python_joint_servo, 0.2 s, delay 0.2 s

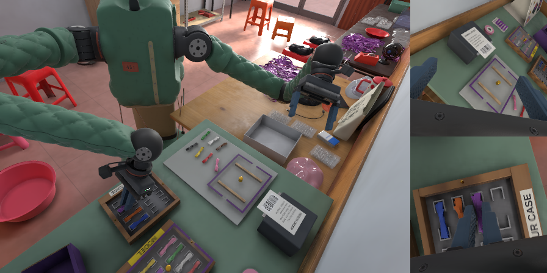R joints 110 23 -111 111 -97 92 139, 719 -31 41, 28 -37 -89, -80 -60 0, 11. L joints 9 61 31 126 -95 80 16, 616 520 234, 75 -40 -53, -32 -92 24, 110. Torso joints 450. Camera 1037 120 655, -67 14 -73, 15 99 6
right.servo_j([1.915, 0.406, -1.941, 1.941, -1.684, 1.606, 2.419])
right.gripper.move(0.011)
left.servo_j([0.152, 1.059, 0.538, 2.203, -1.653, 1.394, 0.282])
left.gripper.move(0.110)
torso.move(0.450)

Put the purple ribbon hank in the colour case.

right.servo_j([1.903, 0.404, -1.947, 1.941, -1.697, 1.600, 2.426])
right.gripper.move(0.000)
